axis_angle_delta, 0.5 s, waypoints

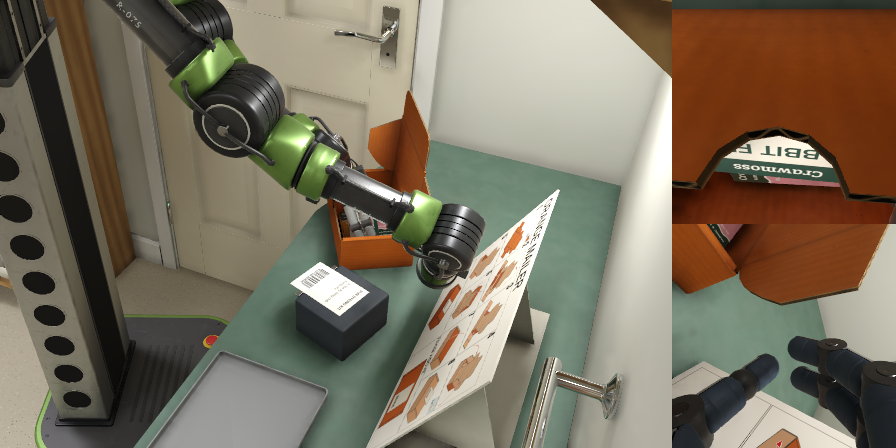R 660 -218 130, 27 87 -41, 35 30 89, 6, tips 0 -12 145, 12 11 146, -12 11 147. L 538 -36 22, 44 -4 -90, 0 100 -4, 126, tips 0 75 146, 12 -74 146, -12 -74 146. Base. Camera 437 -1145 908, 2 78 -62, 100 -1 2

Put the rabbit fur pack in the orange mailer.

right position: -0.2 0.0 0.0; rotation: -0.88 -0.36 -0.30 0.4; gripper: 0.6; thumb: 0.0 0.0 0.0; index: 0.0 0.0 0.1; middle: 0.0 0.0 0.0
left position: 0.0 0.0 -1.6; gripper: 12.1; thumb: 0.0 -0.1 0.0; index: 0.0 0.0 0.0; middle: 0.0 0.0 0.0
base: 0.0 0.0 0.0
